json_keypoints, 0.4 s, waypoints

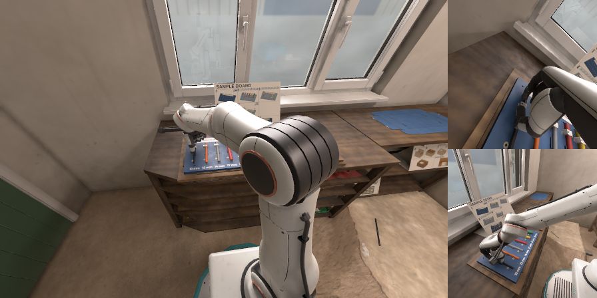R 643 236 42, -1 -1 -100, 100 0 -1, 7, tips 24 46 154, 25 88 157, 9 63 99, -14 58 87, -31 56 80. Base. Head -7 42. Camera 24 147 578, 74 -9 -67, -12 -99 0
{"arm": {"points": [643.1, 237.2, 162.1, 628.8, 236.3, 42.2, 656.3, 236.3, 42.0], "thumb": [24.4, 46.5, 154.4], "index": [24.8, 87.8, 156.8], "middle": [9.0, 62.7, 99.3], "ring": [-14.4, 57.8, 87.2], "little": [-30.9, 56.1, 80.3]}, "base": [0.0, 0.0, 0.000], "head": [-0.122, 0.733]}

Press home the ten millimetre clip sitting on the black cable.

{"arm": {"points": [643.6, 235.7, 184.3, 628.7, 236.2, 64.4, 656.7, 236.3, 64.2], "thumb": [24.1, 46.6, 154.4], "index": [24.7, 87.5, 157.1], "middle": [8.9, 62.5, 104.2], "ring": [-14.4, 57.8, 92.5], "little": [-30.2, 55.6, 83.4]}, "base": [0.2, 0.1, 0.000], "head": [-0.121, 0.718]}
